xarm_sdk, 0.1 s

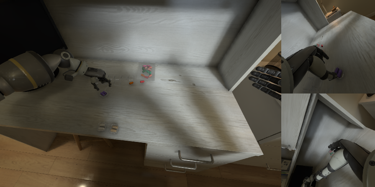R 524 -264 1050, 31 94 11, 88 -25 -40, 81, tips 13 -10 103, 18 89 104, 3 90 105, -11 90 102, -24 88 86. L 664 236 801, -10 -16 -98, -40 91 -11, 32, tips 12 -9 105, 13 -69 105, 5 -37 62, -8 -34 55, -18 -33 50. Camera 292 8 1231, 63 7 -77, 11 -99 0
right.set_servo_cartesian([523.5, -264.2, 1049.7, -75.2, -65.7, -32.0])
right.set_gripper_position(850)
right.move_thumb(12.5, -10.3, 103.3)
right.move_index(17.8, 89.0, 104.3)
right.move_middle(3.3, 89.6, 105.3)
right.move_ring(-10.6, 89.9, 102.2)
right.move_little(-23.7, 87.8, 85.8)
left.set_servo_cartesian([664.4, 236.2, 800.5, -173.8, -9.1, -157.0])
left.set_gripper_position(335)
left.move_thumb(12.5, -8.5, 104.6)
left.move_index(12.7, -69.2, 104.9)
left.move_middle(4.9, -36.7, 62.2)
left.move_ring(-8.2, -33.5, 55.4)
left.move_little(-17.6, -33.2, 49.9)

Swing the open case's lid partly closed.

right.set_servo_cartesian([523.6, -264.3, 1049.8, -75.1, -65.7, -32.0])
left.set_servo_cartesian([673.8, 231.2, 800.9, -175.3, -8.8, -169.2])
left.set_gripper_position(338)
left.move_thumb(12.3, -9.3, 104.7)
left.move_index(12.6, -69.2, 104.8)
left.move_middle(4.9, -36.7, 61.8)
left.move_ring(-8.2, -33.6, 54.9)
left.move_little(-17.3, -33.2, 50.1)
